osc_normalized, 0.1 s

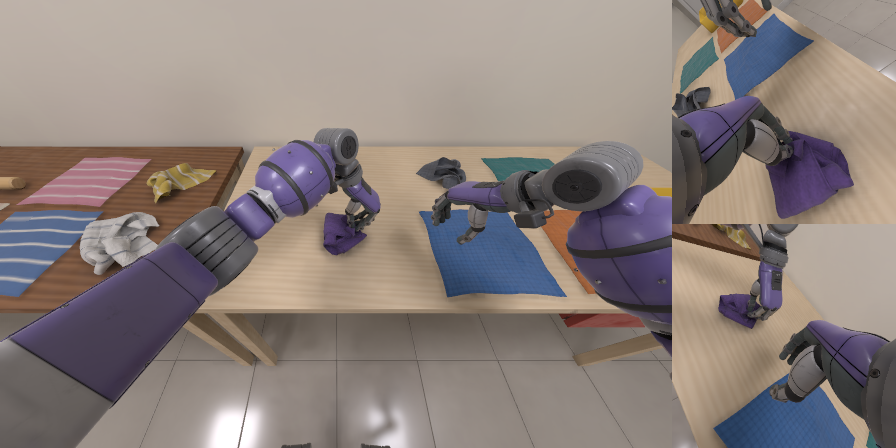R 481 -239 933, 0 1 -100, 86 50 1, 44, tips 15 17 124, 21 76 126, 4 76 126, -13 77 122. L 568 -49 848, 1 26 -97, 3 97 26, 0, tips 16 -41 123, 22 -55 126, 4 -54 124, -13 -50 122. Base. Head 0 48. Camera 172 0 1290, 67 0 -74, 0 -100 0

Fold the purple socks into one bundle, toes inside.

[0.000, 0.000, 0.000, 0.000, 0.000, 0.000, 0.08, 0.000, 0.000, 0.000, 0.000, 0.000, 0.000, 0.000, 0.000, 0.000, 0.000, 0.000, 0.000, -0.019, -0.007, -0.012, 0.003, -0.001, -0.033, 1.00, 0.000, 0.000, 0.000, 0.000, 0.000, 0.000, 0.000, 0.000, 0.000, 0.000, 0.000, 0.000, 0.000, 0.000, 0.000, 0.000, 0.000]
